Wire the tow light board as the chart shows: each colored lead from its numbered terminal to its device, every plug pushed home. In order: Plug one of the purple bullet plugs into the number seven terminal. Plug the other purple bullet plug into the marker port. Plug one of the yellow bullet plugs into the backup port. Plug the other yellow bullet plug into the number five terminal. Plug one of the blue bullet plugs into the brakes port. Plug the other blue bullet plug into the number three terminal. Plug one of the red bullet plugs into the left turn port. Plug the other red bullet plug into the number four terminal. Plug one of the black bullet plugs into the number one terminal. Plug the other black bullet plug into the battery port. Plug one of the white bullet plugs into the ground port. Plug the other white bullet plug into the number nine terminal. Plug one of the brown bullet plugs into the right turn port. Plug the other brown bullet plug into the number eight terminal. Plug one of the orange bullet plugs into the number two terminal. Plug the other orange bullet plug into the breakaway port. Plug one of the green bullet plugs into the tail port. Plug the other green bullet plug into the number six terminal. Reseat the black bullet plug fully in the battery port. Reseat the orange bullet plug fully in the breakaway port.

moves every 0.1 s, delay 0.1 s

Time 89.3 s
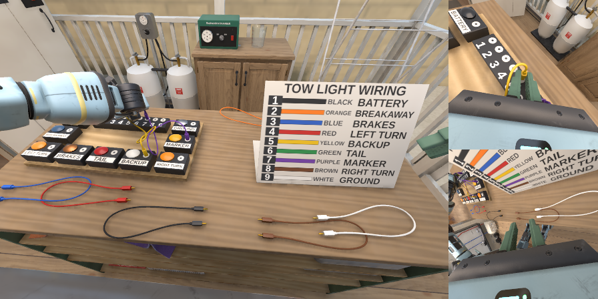C547 R591559305444582514582557498026e645537228 L407603392453565560578500562011e399535298 E505547

L500509500
L500510500
L499512500
L499514500499500499500
L499516500
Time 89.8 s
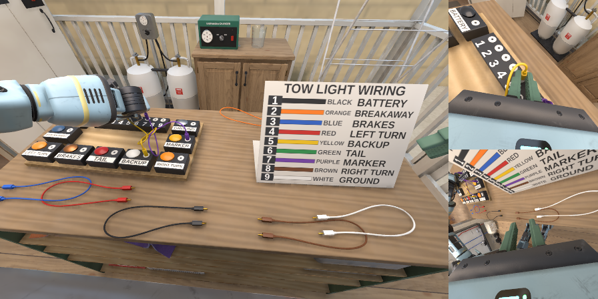C547 R591559305444582514582557498026e645537228 L407605392452564560578500562011e400536298 E505547

hold
hold
L500513500498500499500
hold
hold
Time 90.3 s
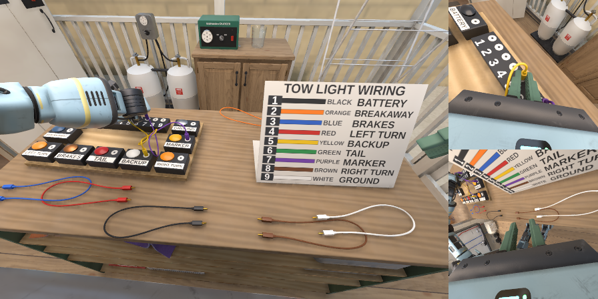C547 R591559305444582514582557498026e645537228 L407606393451563561578499563011e400537299 E505547

L499506500
L499501500
L500500500
hold
hold
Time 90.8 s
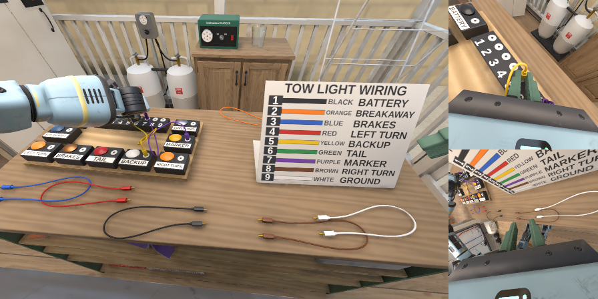C547 R591559305444582514582557498026e645537228 L407605392452564560578500563011e400536297 E505547

hold
L500499500500500500510
hold
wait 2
L500499499
L505488492
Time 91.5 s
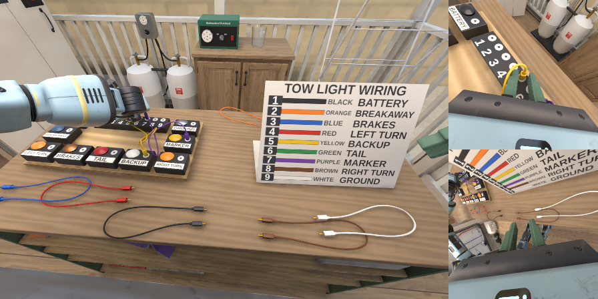C547 R591559305444582514582557498026e645537228 L407605392452565560578500562021e400536298 E505547

L510473486
L509456485500498499500
L502447486502495496500
L489455481507485489500e482476484
L477472475512474482505e478487483
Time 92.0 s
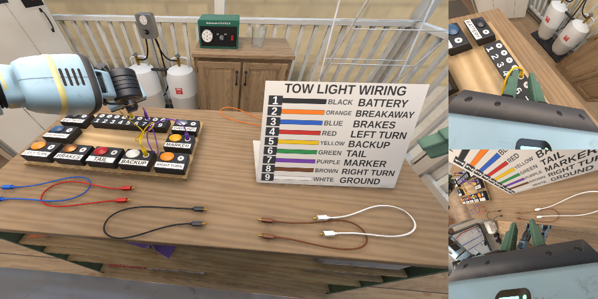C547 R591559305444582514582557498026e645537228 L410588386452565559576497565021e395527293 E505547

L472486473514469480500
L471491473515469480500
L471494473516469481500
L471496473516468482500
L472498473516467483500
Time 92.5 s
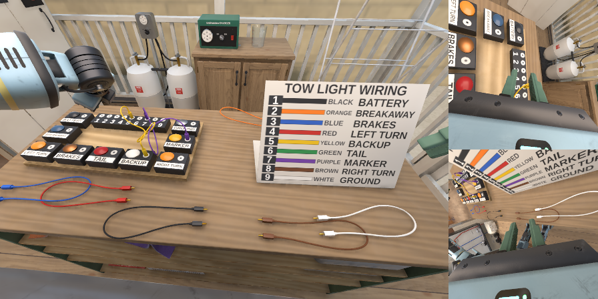C547 R591558305444582514582557498026e645537228 L396578372446568550526458587026e382525283 E505547

L472499473517467483500
L472499473518467484500
L472499473518467486500
L472500473519467487500e483506481
L472500473519467487500e484505480
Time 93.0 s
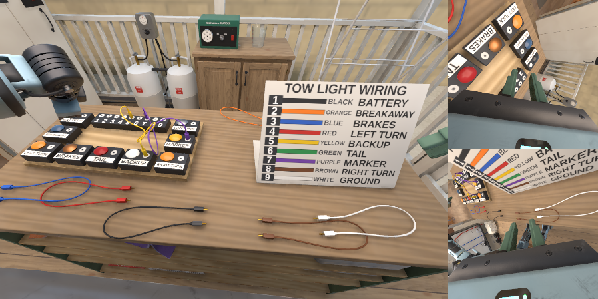C547 R591558305444582514582557498026e645537228 L381577357440571537461434564026e372529273 E505547

L472500472519467488500e485506479
L472501473519467489500
L472502473520466491500
L473504473520466492500
L473505473521466492500
